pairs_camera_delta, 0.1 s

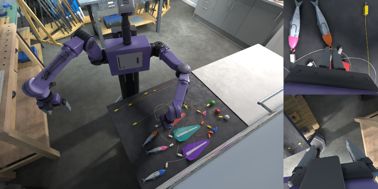R -467 91 748, -1 59 81, -97 18 -14, 94. L 127 238 931, -33 63 70, -27 -78 57, 11. Base. Camera 934, 1 -59 -81

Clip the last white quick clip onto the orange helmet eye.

R: position x=+0 y=+0 z=+0 | L: position x=-2 y=+8 z=+11 rotation rx=-0.1 ry=+0.0 rz=+0.0 grip=-11 | base forward=+0 left=+0 turn_left=+0.0
